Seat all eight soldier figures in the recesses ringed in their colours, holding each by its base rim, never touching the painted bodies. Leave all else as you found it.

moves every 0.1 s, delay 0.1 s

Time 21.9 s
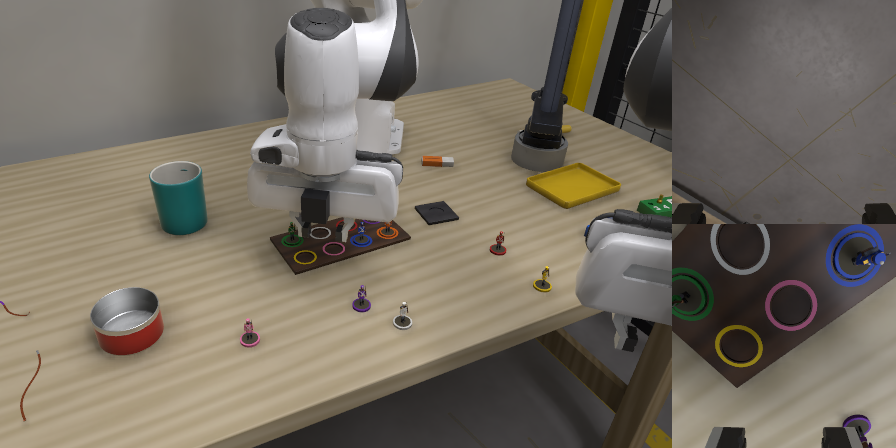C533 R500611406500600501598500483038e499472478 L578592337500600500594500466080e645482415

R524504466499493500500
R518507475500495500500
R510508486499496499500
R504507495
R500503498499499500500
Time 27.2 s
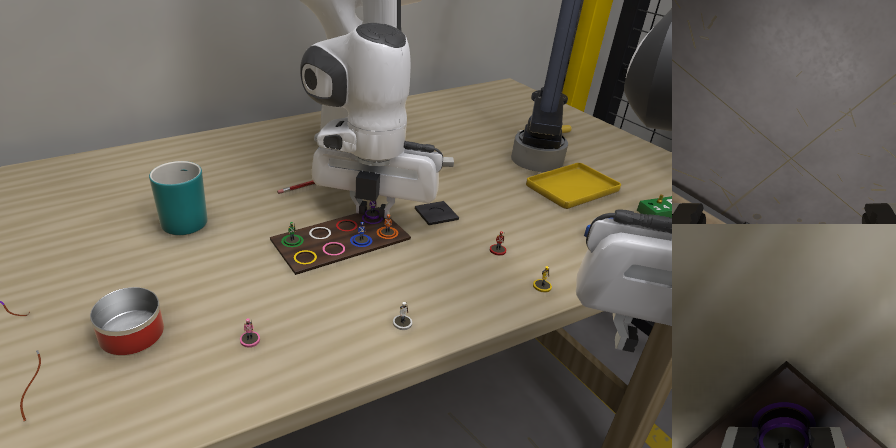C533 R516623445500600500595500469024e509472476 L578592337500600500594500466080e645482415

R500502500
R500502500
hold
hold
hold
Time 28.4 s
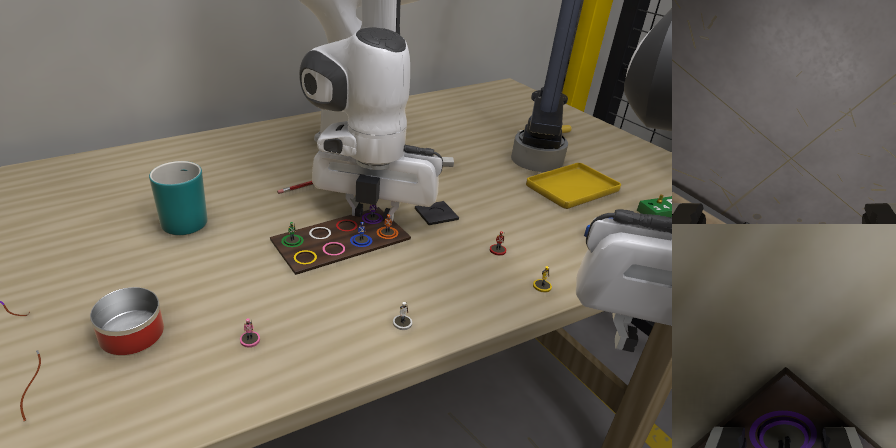C533 R516624445500600500595500469038e510473475 L578592337500600500594500466080e645482415

R500487500
R501483499
R501486499 L500500500
R501490499
R502491499
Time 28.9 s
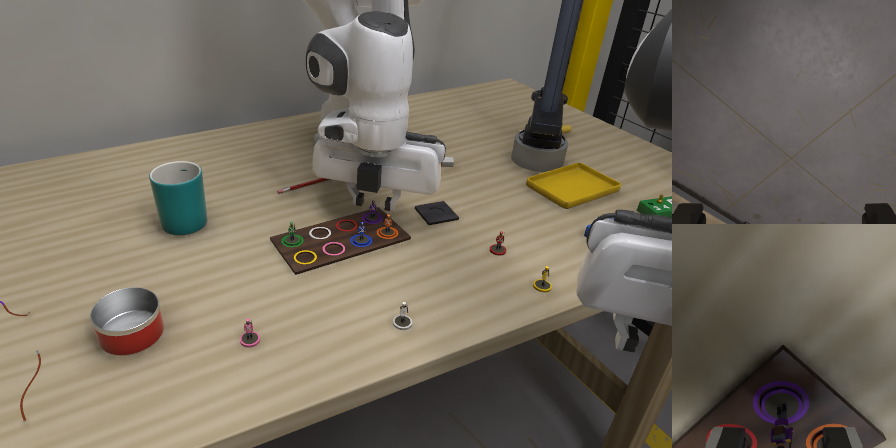C533 R517618445500600500595500469038e506467486 L578592337500600500594500466080e645482415

R502490499
R502490499
R502491500
R502489498
R502489498
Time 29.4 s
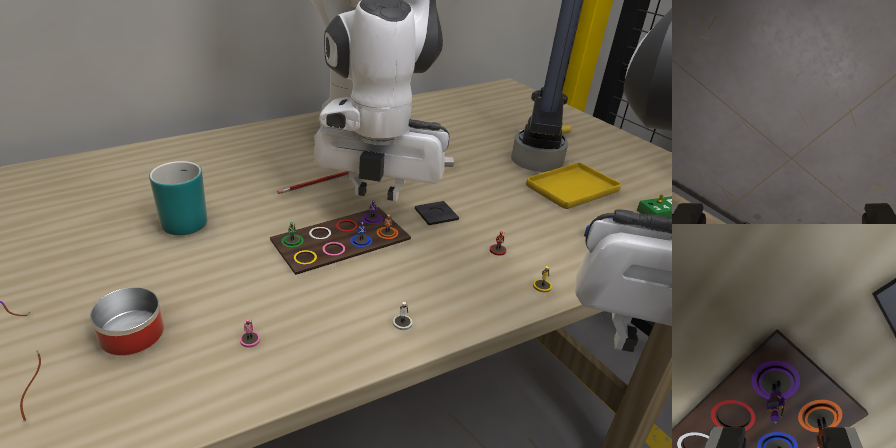C533 R517613444500600500595500469038e512464495 L578592337500600500594500466080e645482415

R510487497e532496522
R526483491e536497527
R540483484
R545489481
R543496481 L500500500
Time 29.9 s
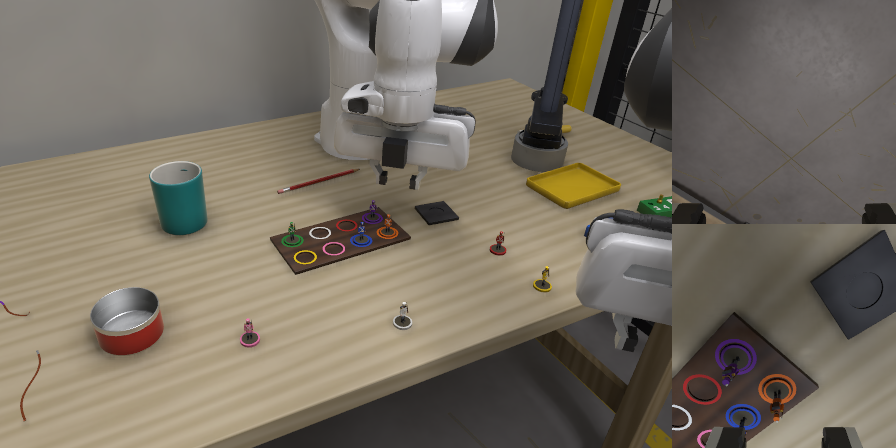C533 R530606439500600500595500469038e524463504 L578592337500600500594500466080e645482415

R541500481
R540502481e467506464
R542505480
R543510481
R536515484
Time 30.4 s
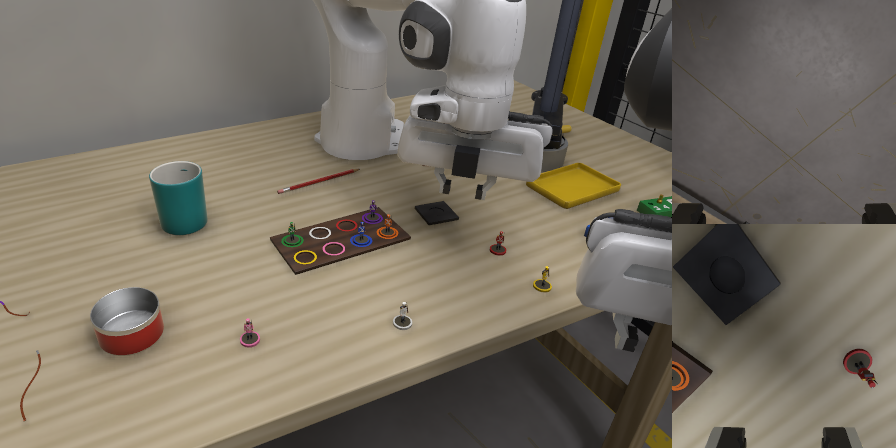C533 R553606429499600500595501469038e512468485 L578592337500600500594500466080e645482415

R527518488
R516517493
R507512497
R501506499
hold
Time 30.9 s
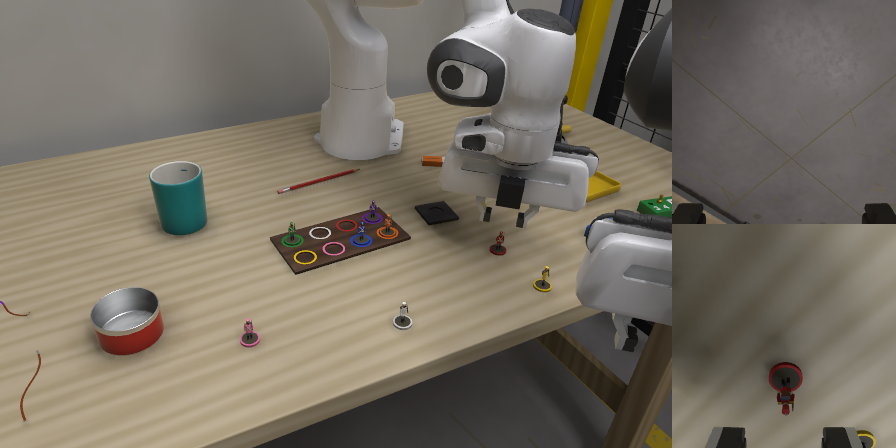C533 R563614424500600500595500469038e512474473 L578592337500600500594500466080e645482415

hold
R500501500
R500506500
R501512500
R501518500
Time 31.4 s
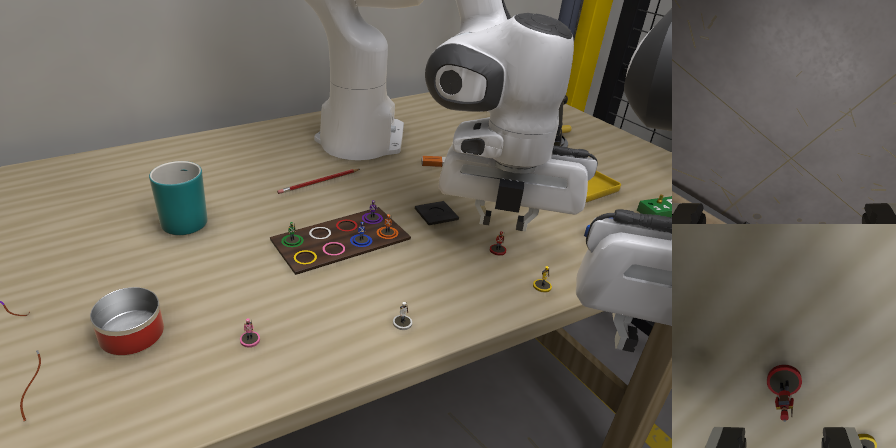C533 R563616424500600500595500469038e512476470 L578592337500600500594500466080e645482415

R500521500
R500518500
R500513500
R500507500
R500504501
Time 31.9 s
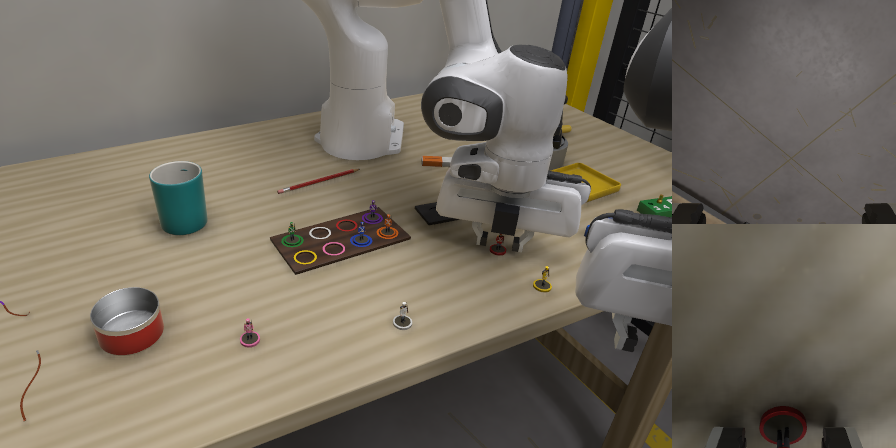C533 R563625424500600500595500469038e515482463 L578592337500600500594500466080e645482415

hold
R500500500
hold
hold
R500500500500500500484
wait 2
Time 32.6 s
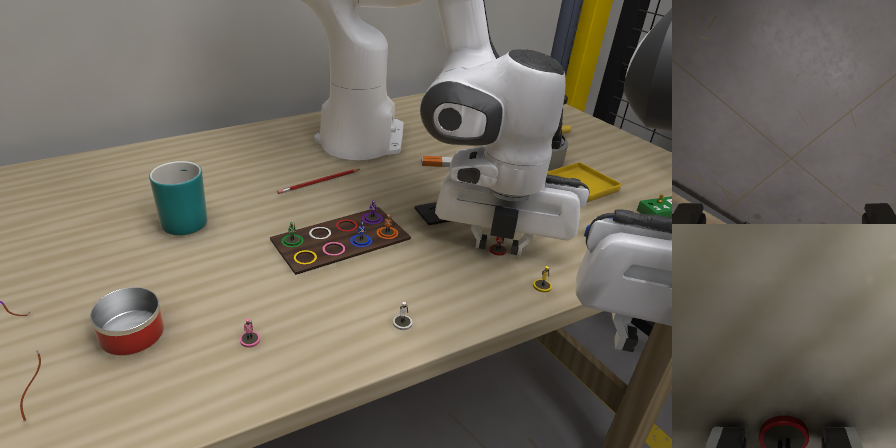C533 R563626424500600500595500469036e515482463 L578592337500600500594500466080e645482415

hold
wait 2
R500499500
R500491500
R499482500
R496475501
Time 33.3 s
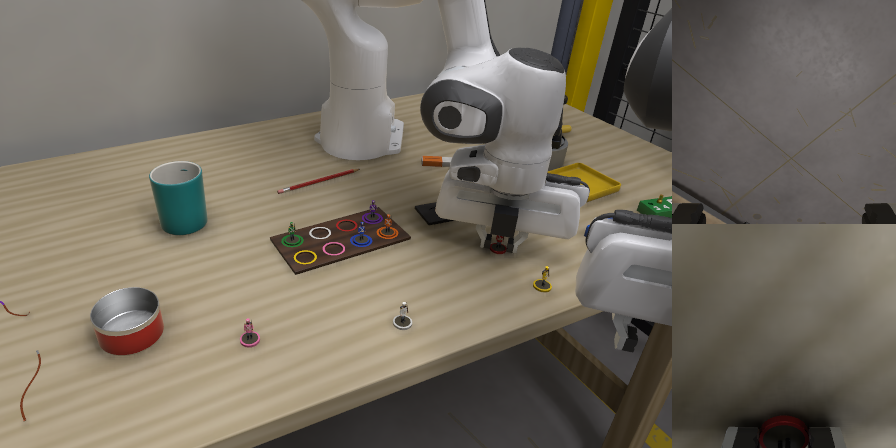C533 R563623424500600500595500469024e514479466 L578592337500600500594500466080e645482415

R490474503
R476480506
R460489510
R452496512
R451500513
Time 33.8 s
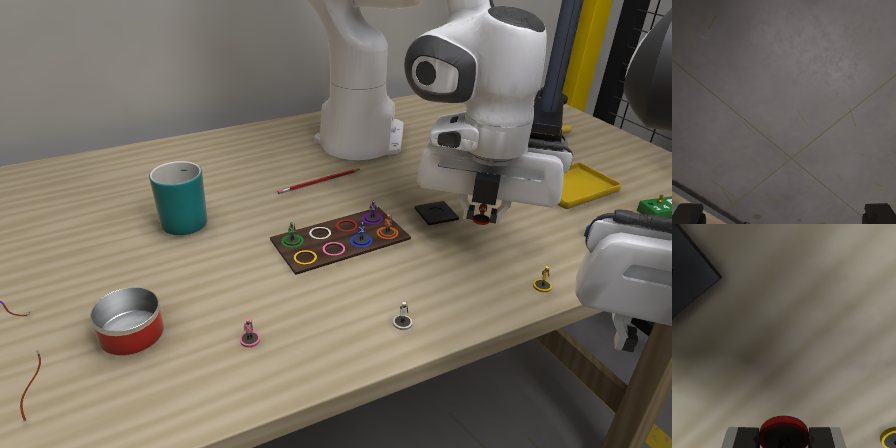C533 R550612428500600499595500469024e509470481 L578592337500600500594500466080e645482415

R451501513e487493516
R450500513
R450500513
R451501513
R453503513
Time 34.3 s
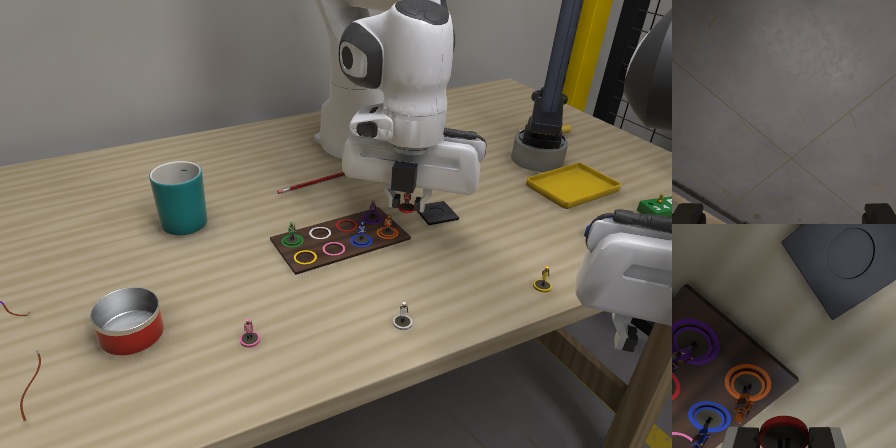C533 R523613435501600500595499469024e503466489 L578592337500600500594500466080e645482415

R457506511
R469513507
R482519505
R492519503
R497514501
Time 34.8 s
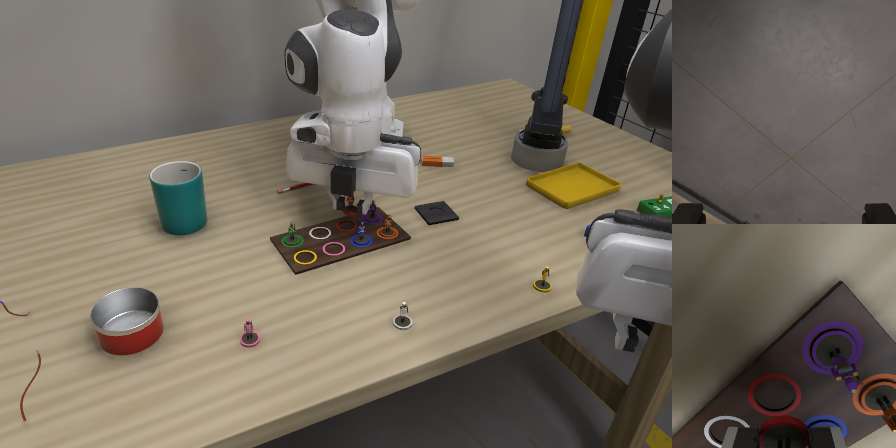C533 R506619439500600500595500469024e494471483 L578592337500600500594500466080e645482415

R499508500
hold
hold
hold
R501502500
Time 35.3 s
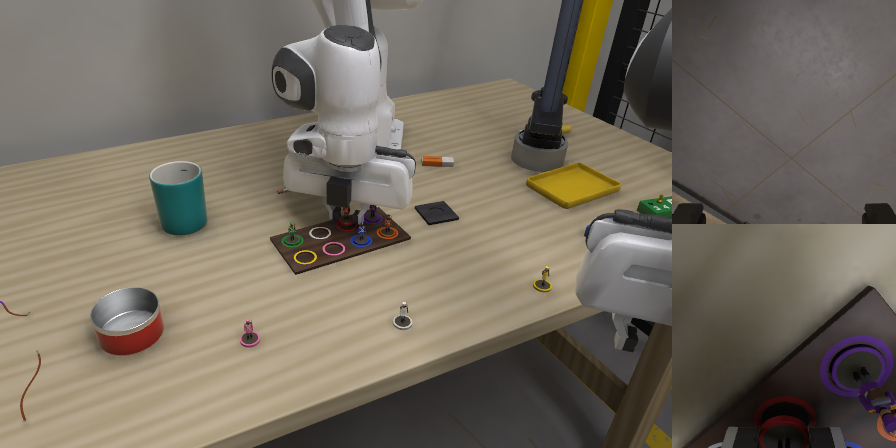C533 R505622439500600500595500469024e494472480 L578592337500600500594500466080e645482415

R501504500
R500504500
R500503500
R500503500
hold
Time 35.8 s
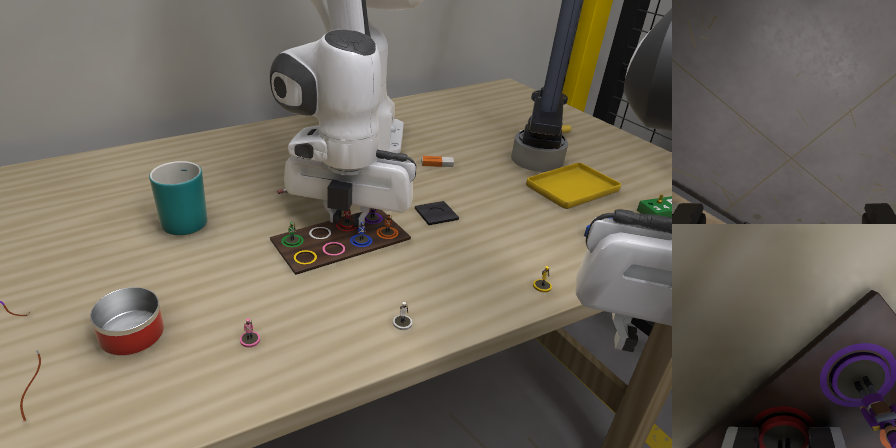C533 R505624440500600500595500469024e493474477 L578592337500600500594500466080e645482415

R500501499
hold
hold
hold
R500500501500500500513
hold
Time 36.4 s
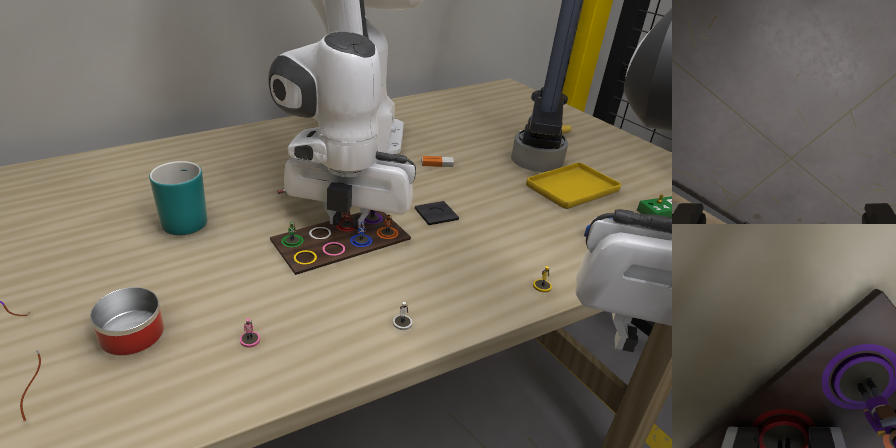C533 R505624439500600500595500469024e493474477 L578592337500600500594500466080e645482415

R500499500
hold
R500495499
R501486499
R501479498
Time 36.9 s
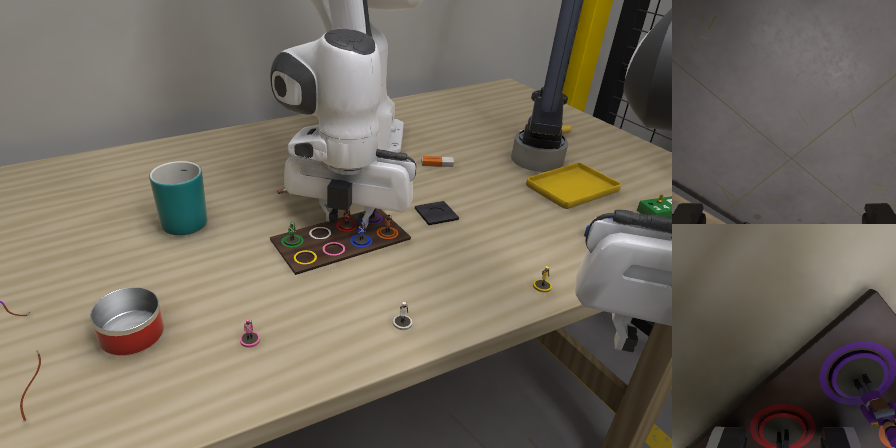C533 R506621439500600500595500469037e494472481 L578592337500600500594500466080e645482415

R501476496
R503480486
R509488470
R514494458
R515497452 L500500500
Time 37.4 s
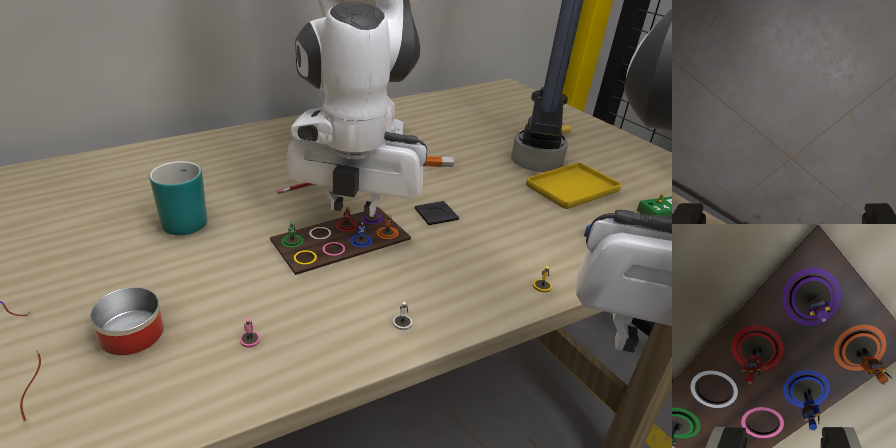C533 R509613427500600500595500469037e498468487 L578592337500600500594500466080e645482415

R515499450
R515500451e488516474
R516500451e489517474
R516499450
R514500453 L500500500
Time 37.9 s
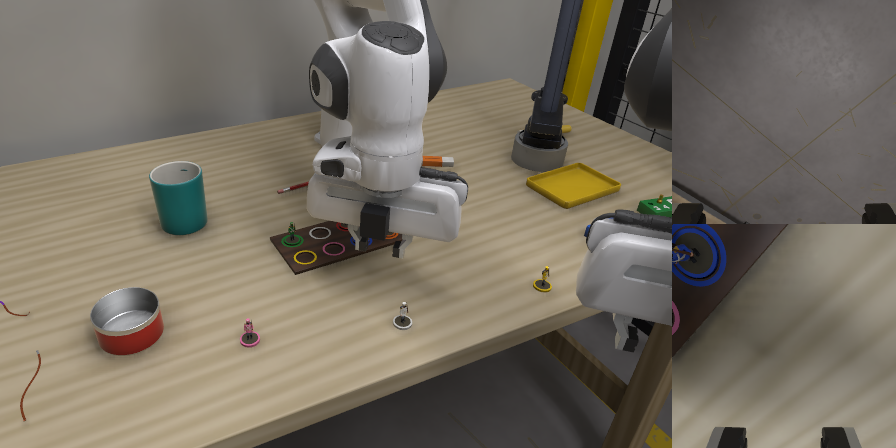C533 R518613399500600501595500469037e493477472 L578592337500600500594500466080e645482415

R512501458
R510503468
R506504480
R502504490
R501501496
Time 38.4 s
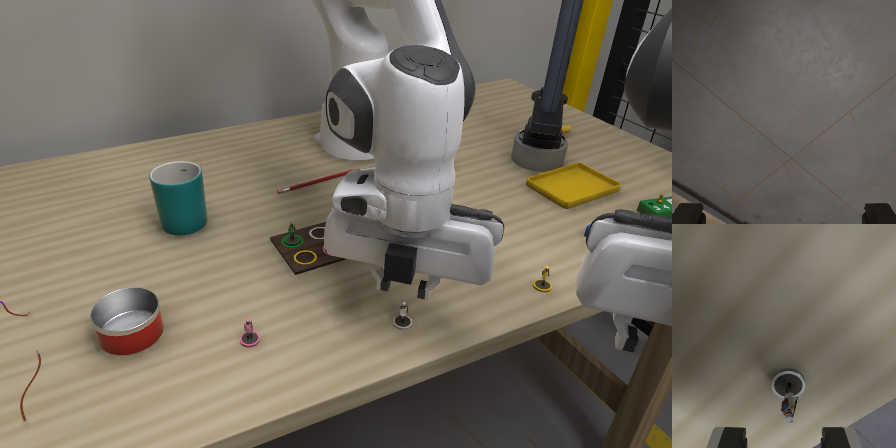C533 R522614384500600500595500469037e492484464 L578592337500600500594500466080e645482415

hold
R500500500
hold
R500504500
R501509500
R501515500
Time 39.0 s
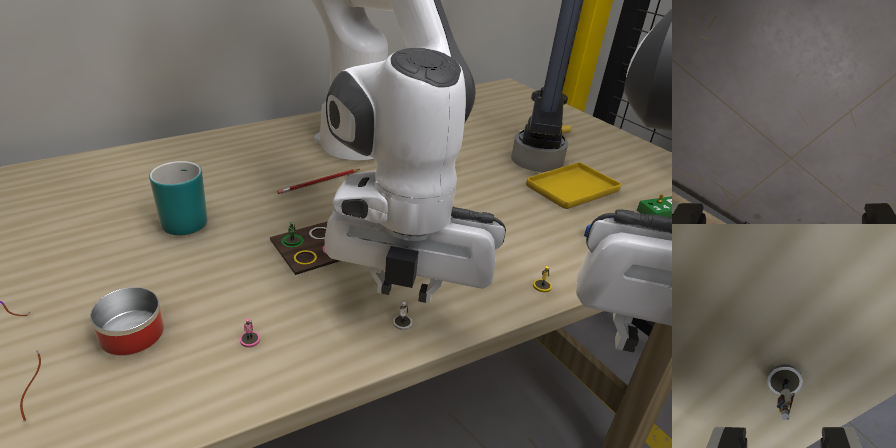C533 R523615384500600500595500469037e492485462 L578592337500600500594500466080e645482415

R500519500
R500520500
R500516500
R500510500
R500505500
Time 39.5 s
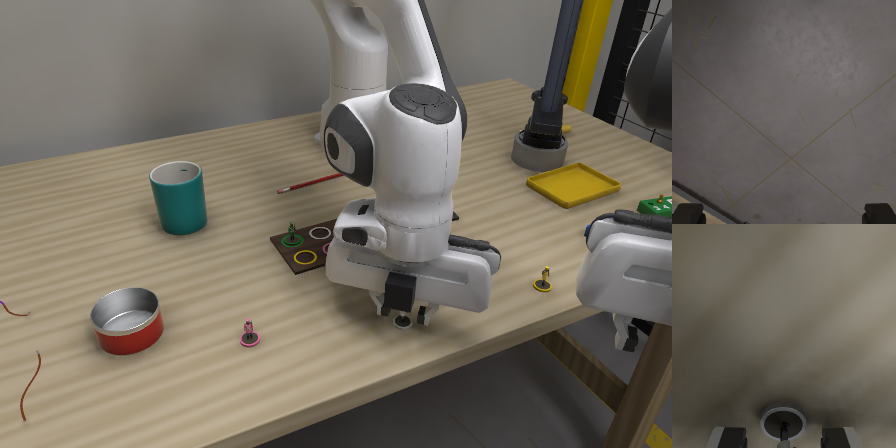C533 R523625384500600500595500469037e492491457 L578592337500600500594500466080e645482415

R500502500
R500501500
hold
hold
hold
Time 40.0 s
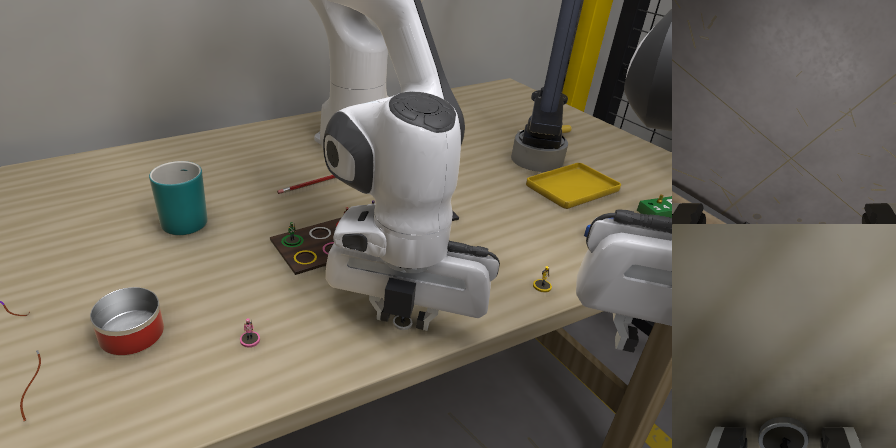C533 R523626384500600500595500469037e492491457 L578592337500600500594500466080e645482415

R500500500500500500485
hold
hold
hold
R499496500
R499487501
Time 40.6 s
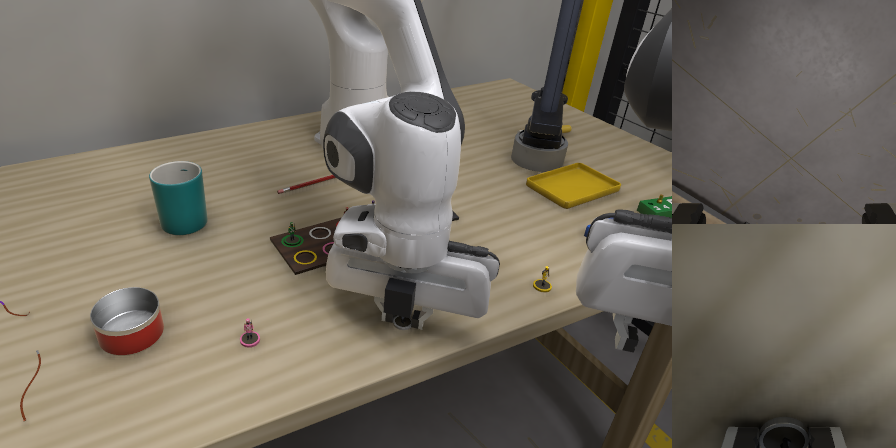C533 R523625384500600500595500469024e492491457 L578592337500600500594500466080e645482415

R496478507
R491472518e496476525
R484476528
R479485537
R477494542 L500500500
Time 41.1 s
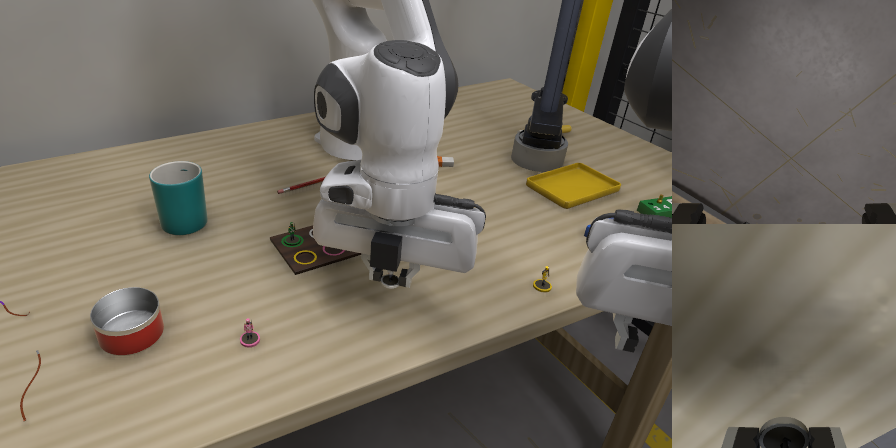C533 R516613396500600499595500469024e491479471 L578592337500600500594500466080e645482415

R475498543
R475501544
R476502544
R477504543
R476507542
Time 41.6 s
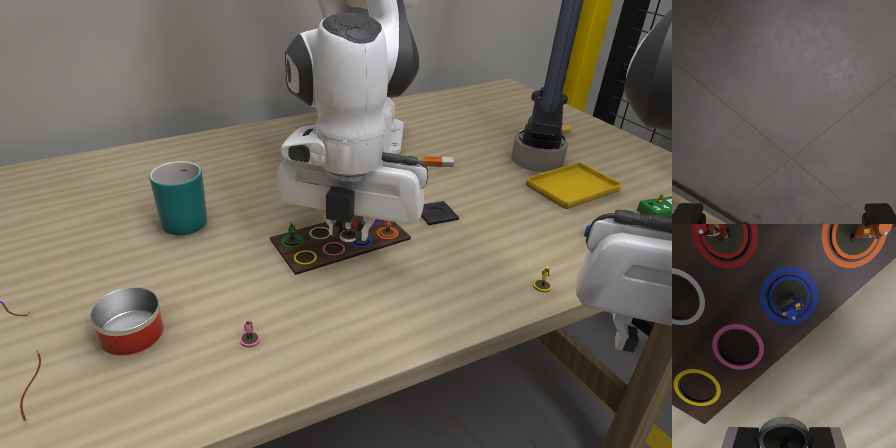C533 R503613420500600499595500469024e493471484 L578592337500600500594500466080e645482415

R479512538
R483517531
R489518521
R494515511
R498510503
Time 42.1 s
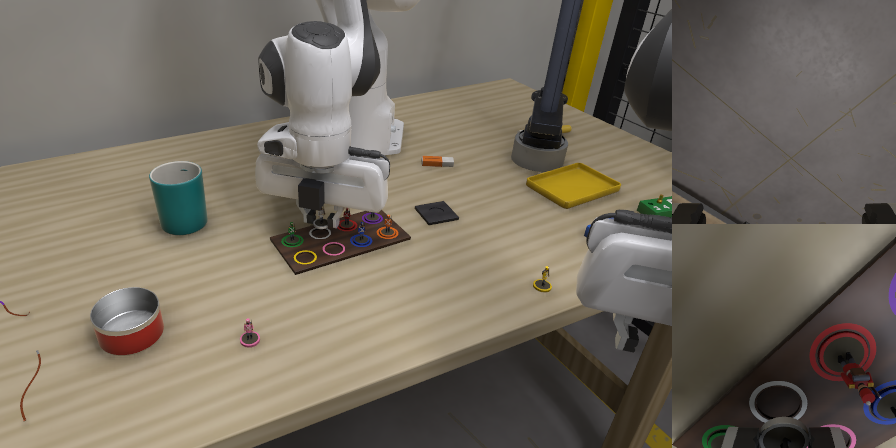C533 R495621434500600500595500469024e489472482 L578592337500600500594500466080e645482415

hold
R500501500
L500500500
hold
R500501500
R500503500
R500504500e495503497
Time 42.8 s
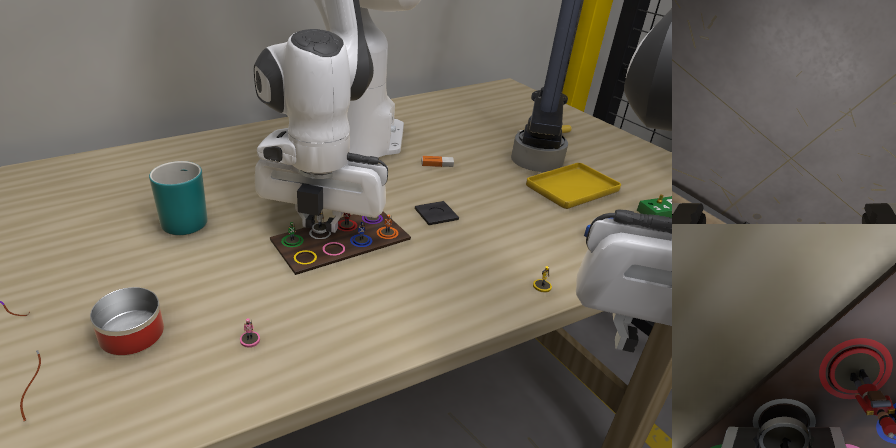C533 R495623434500600500595500469024e488474480 L578592337500600500594500466080e645482415

R500503500
R500503500
R500503500
hold
hold
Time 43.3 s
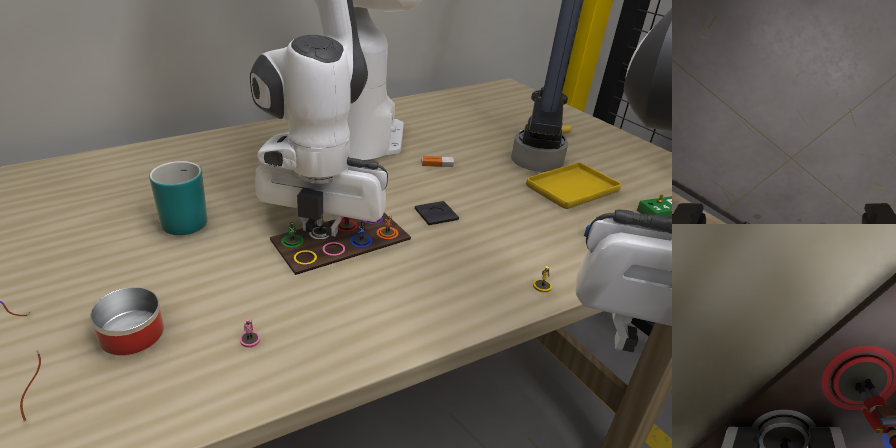C533 R495624434500600500595500469024e487475478 L578592337500600500594500466080e645482415

hold
R500500500500500500514
hold
hold
hold
hold
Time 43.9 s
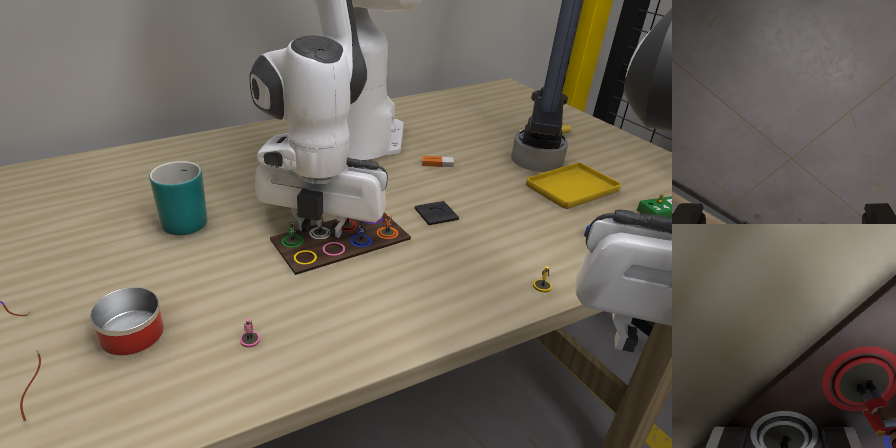C533 R495624434500600500595500469038e487475478 L578592337500600500594500466080e645482415

hold
R500494500
R500485499
R499478496500502500500
R497476491500506500500
R492480479500509500500
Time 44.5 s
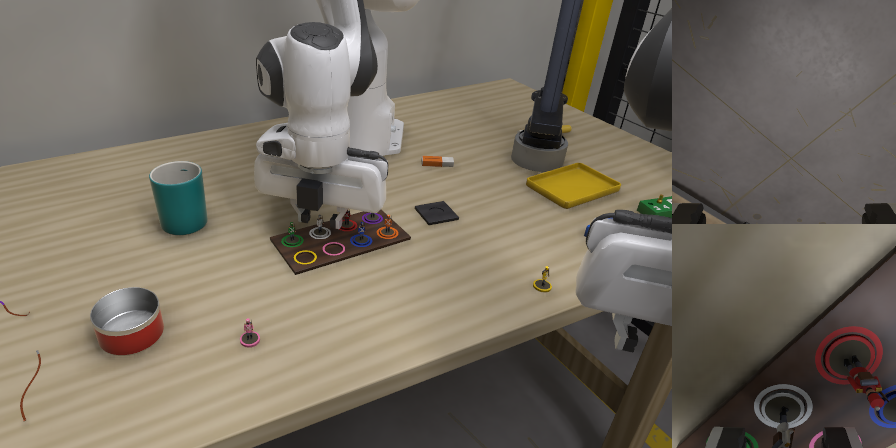C533 R494617433500600500594500467038e491469488 L578592337500600500594500466080e645482415

R486488464500511500500
R484495454500511500500
R483498451500511500500
R482499451500511500500
R482500451500511500500
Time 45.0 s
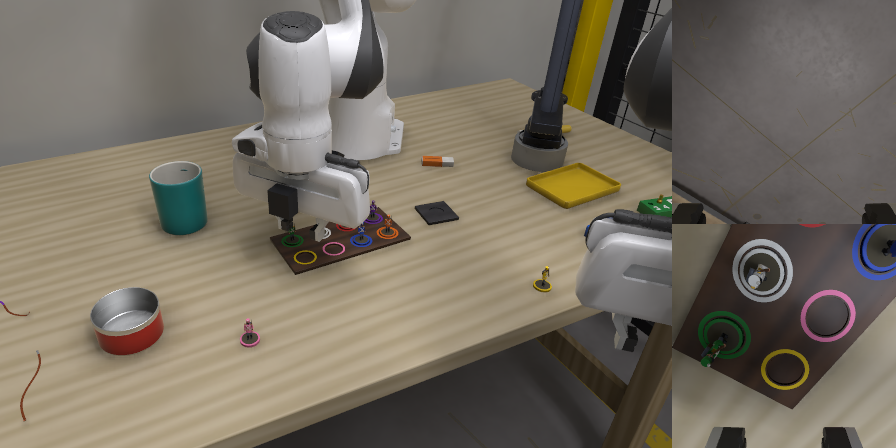C533 R487613411500600500585500448038e485474481 L578592337500600500594500466080e645482415

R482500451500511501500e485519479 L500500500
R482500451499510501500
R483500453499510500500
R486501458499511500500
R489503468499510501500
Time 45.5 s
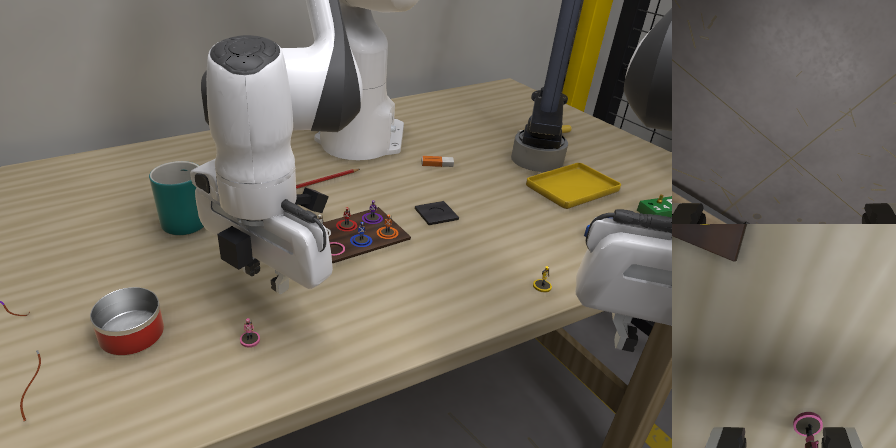C533 R477613384501600501573500431038e479485469 L578592337500600500594500466080e645482415

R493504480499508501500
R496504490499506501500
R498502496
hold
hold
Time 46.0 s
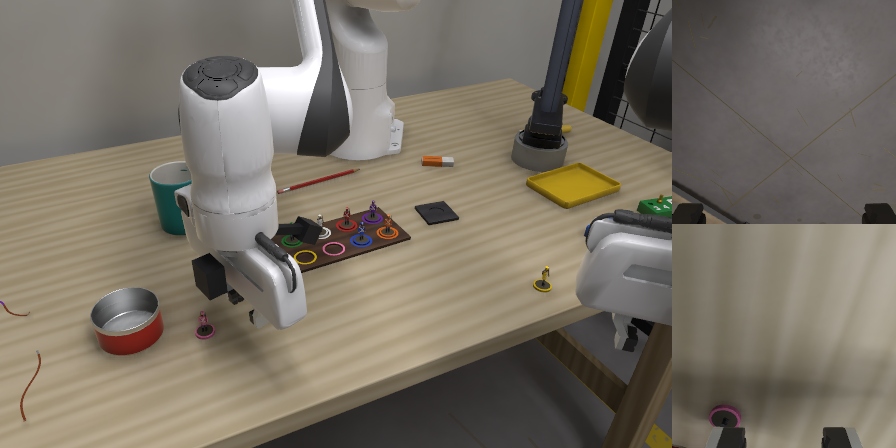C533 R474614376500600500564500423038e479488466 L578592337500600500594500466080e645482415

R500500500
hold
R494500501
R484500504500499500500
R471500507
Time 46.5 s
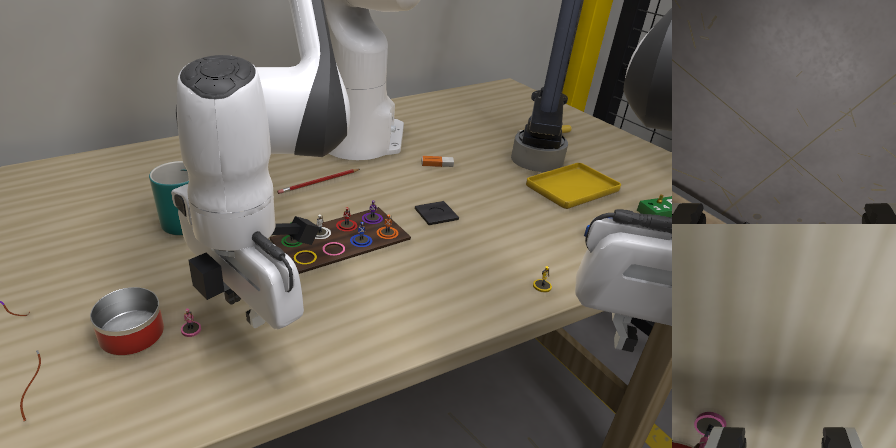C533 R471614377500600500565500424038e478488467 L578592337500600500594500466080e645482415

R461500509500499500500
R463500509500498499500
R474500506e487503507
R487500503500499500500e492502504
hold
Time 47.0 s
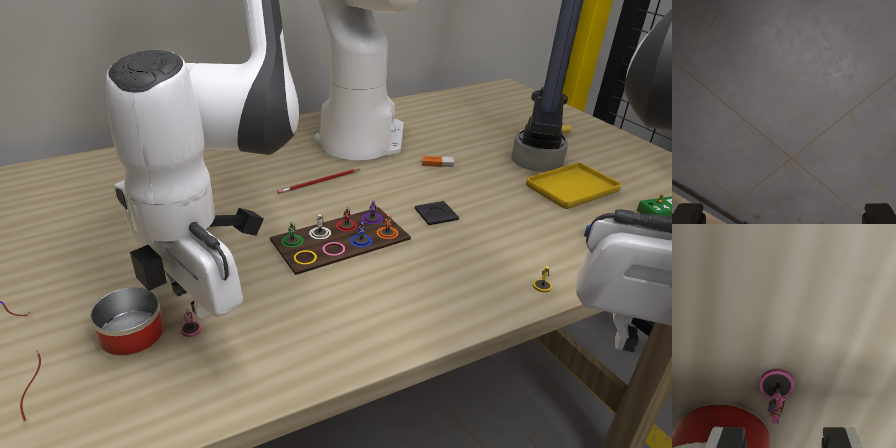C533 R455614381500600500567500426038e471489470 L578592337500600500594500466080e645482415

L500500500
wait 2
R500506500
R499512499
R499519500 L500500500
R500521500
